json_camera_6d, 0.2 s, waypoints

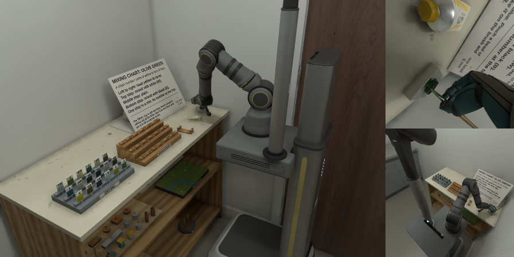R 50 -156 1756, 45 -13 89, -89 -4 44, 4, tips 12 30 105, 17 46 106, 3 48 104. Base. Camera 1535, -3 -89 -46
{"arm": {"position": [0.050, -0.156, 1.756], "rotation": [0.022, 0.991, 0.129, -0.895, -0.038, 0.445], "gripper": 0.004, "thumb": [0.012, 0.030, 0.105], "index": [0.017, 0.046, 0.106], "middle": [0.003, 0.048, 0.104]}, "base": [0.000, 0.000, 0.000]}

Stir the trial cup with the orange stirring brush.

{"arm": {"position": [0.043, -0.156, 1.756], "rotation": [0.022, 0.991, 0.129, -0.895, -0.038, 0.445], "gripper": 0.000, "thumb": [0.013, 0.039, 0.103], "index": [0.017, 0.039, 0.103], "middle": [0.003, 0.046, 0.103]}, "base": [0.001, 0.000, 0.001]}
